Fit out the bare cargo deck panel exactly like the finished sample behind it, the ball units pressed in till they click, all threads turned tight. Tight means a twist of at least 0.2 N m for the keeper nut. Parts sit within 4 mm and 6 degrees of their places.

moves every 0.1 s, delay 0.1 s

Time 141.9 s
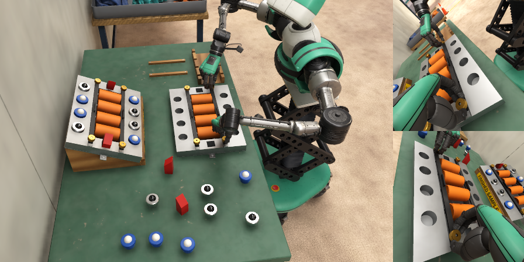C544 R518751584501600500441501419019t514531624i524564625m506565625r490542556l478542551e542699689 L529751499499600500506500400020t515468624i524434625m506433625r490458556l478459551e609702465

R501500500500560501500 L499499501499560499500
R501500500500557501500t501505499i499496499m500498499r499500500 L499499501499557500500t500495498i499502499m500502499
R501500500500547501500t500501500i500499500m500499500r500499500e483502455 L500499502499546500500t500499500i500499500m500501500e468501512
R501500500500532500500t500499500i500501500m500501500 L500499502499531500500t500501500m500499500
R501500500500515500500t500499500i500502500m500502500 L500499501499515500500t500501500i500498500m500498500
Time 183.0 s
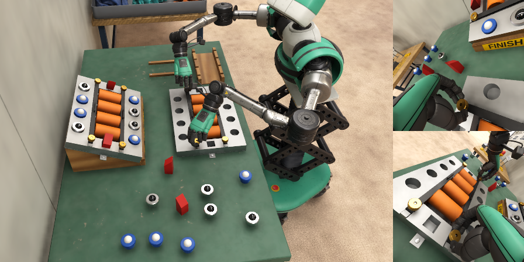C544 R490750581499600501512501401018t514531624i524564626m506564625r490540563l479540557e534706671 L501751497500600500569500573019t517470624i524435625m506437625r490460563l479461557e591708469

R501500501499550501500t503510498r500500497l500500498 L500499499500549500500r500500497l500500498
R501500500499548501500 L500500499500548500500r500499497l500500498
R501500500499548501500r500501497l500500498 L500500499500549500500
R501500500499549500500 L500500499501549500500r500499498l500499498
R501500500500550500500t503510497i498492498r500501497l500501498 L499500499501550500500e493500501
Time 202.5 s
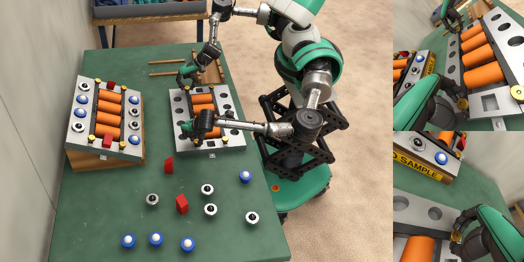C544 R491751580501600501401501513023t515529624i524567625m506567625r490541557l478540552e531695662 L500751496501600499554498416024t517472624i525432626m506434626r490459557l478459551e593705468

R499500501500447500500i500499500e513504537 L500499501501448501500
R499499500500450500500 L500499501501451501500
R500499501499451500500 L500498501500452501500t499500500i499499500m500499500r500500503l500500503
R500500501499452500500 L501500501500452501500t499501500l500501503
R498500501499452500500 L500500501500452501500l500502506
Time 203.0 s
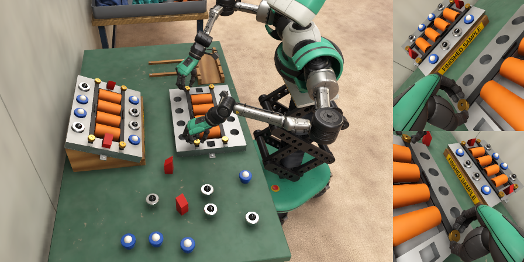C544 R491750581500600501429501429023t515529624i524567625m506567625r490541557l478540552e536697678 L501750496501600500600499491025t517473624i524432626m506433626r490459558l478459552e605702465

R498500500500453500500 L499500500501452500500t499501500i500500499r499499504
R499500499500452500500i500501500m500501500r500499509l501499507 L499500501501451500500t499499500i500504499m501503499r500500506l501501505e467504508
R499500499500448500500t500503500 L500500501500447500500t499496500i500506500m501505500
R500501499500443500500 L500500501500443499500i500504500m500505500r500501503
R500501499500448500500t500499500 L500502501500449499500t500496500m500505500
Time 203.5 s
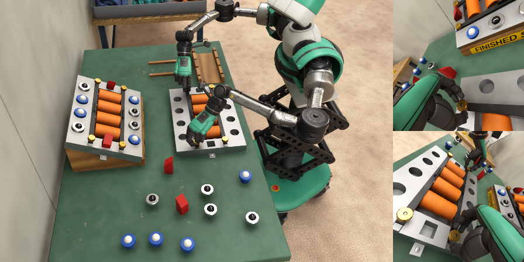C544 R490750581499600501506501400023t515529624i524568625m506568625r491540563l479539558e534704672 L501750497499600501572500569023t515472624i524435625m506435625r490459565l479461559e593704468

R500501499500461499500t501502500i499498500m500498500 L500503501500461499500t501498499i500502499m500501499
R500500500500496500500t501507498i499496499m500496499r500500497l500500498 L501503500500496498500t501494498i499503499m500504498r500500498l500500498
R501500501501533501500t501511497i499495499m500495499l501500497e507498534 L502502500500533498500t502490497i499505499m499506497r500500497e526493487
R502500502500554501500 L502500500499553499500t502489497r500500497l501500497
R503499501499556500500i499494499m500496499r500500497l501501497 L502499499499556500500t500489497r500500497
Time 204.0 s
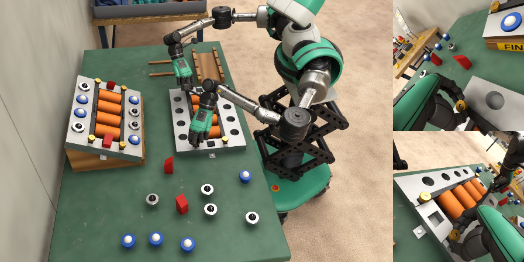C544 R489751581499600501537501407020t515531624i523567625m506565625r490540563l479539558e532707665 L500751497500600501548500588020t516471624i523437625m506436625r490460565l479461558e585706472

R502499500499554500500t503508498e511483532 L501500498499554500500r500500497l501499497
R501500499499551500500r500500497l500500498 L501500498500551500500r500500497
R502500499499548501500t504508498r500500497l500500498 L501499498500549500500t498490498r500500497l500500498
R502500499500548501500 L501500498500548500500r500500497l500500498
R501500499500549500500r499501498l500501498 L500500498500549500500
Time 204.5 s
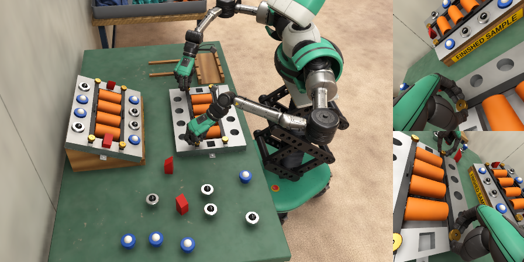C544 R490751581500600500449500414019t514531624i523566625m506565625r491540559l479540554e537700679 L501751497500600500599500515019t517470624i524436625m506436625r490460560l479460555e603703465

R501499499500550500500 L500500497500549500500t497491497m501505498r500499498l500499498
R501499499500550501500 L499500498500550500500
R501499499500551501500r500501499l500501499 L499500498500551500500e476503505
R501500499500555501500 L499500498500555500500i499506498r500499499l500499499
R500500498501560501500 L499500498501560500500t497492498
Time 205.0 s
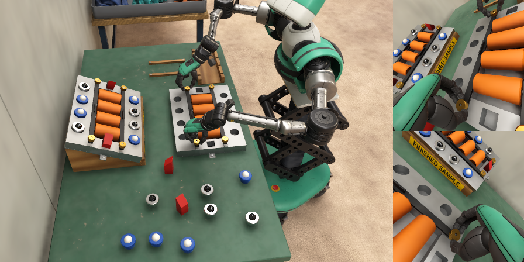C544 R491751581501600500401501483019t515531624i523567625m506565625r490541557l478541552e533697670 L501751497501600499576499436019t517470624i524436626m507436625r490459558l479459552e600704466

R500499498501555500500t501504499i500497499m500499499e492503447 L499500499501556499500t498496499i500503499m500503499
R500499498501544500500t499500500i500501500m500501500r500499501l500499501e496495457 L498500500501545500500t500501500i500501500m500501500r500501501l500501501
R500499499501528501500t500499500m500501500e499490472 L499499500501528500500i500499500m500499500
R500499500501513501500t501499500i500502500m500502500 L500500500501513500500t500502500i499499500m500498500
Rt501499500 L500499500500504499500t500502500i499498500m500497500
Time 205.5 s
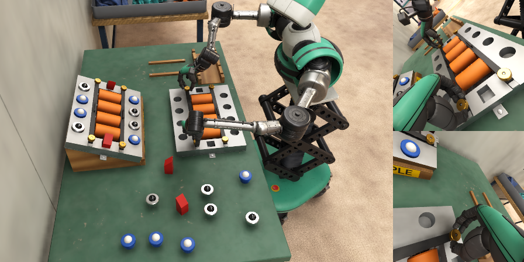C544 R491751580501600500420501560022t514530624i524567625m507566625r490541557l478541552e530697648 L500751496500600500506500400022t516471624i524435626m507435625r491460558l478459552e580707474

Ri500501500
Ri500499500 Lt501500500
Rm500499500 Lt500499500i500499500r500500501l501500501
R500499500500485500500 L501500500500484500500t499500500r500500503l500500503
R500499501500461500500 L501499500500460500500t499501500r500500503
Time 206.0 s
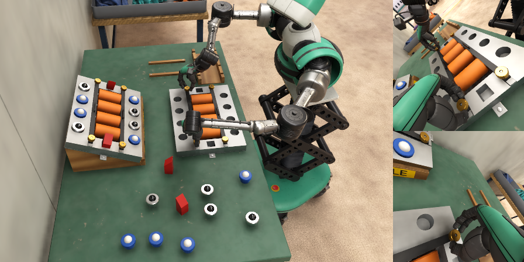C544 R491751580500600500422500562024t515529624i524568625m507567625r490541558l478541552e530696648 L500751496501600500502500400025t517472624i523433626m507432625r491460558l478460553e579707475

R501498502500444500500e506494550 L502497499500444501500r500500503l500500503
R501497502500440500500 L502496500500441501500
R500497501500443500500e512498548 L502497501501443501500r500500502
R499499501500446500500 L501499501501446501500l500501501
R499500500500449500500e512500532 L500499501501449501500
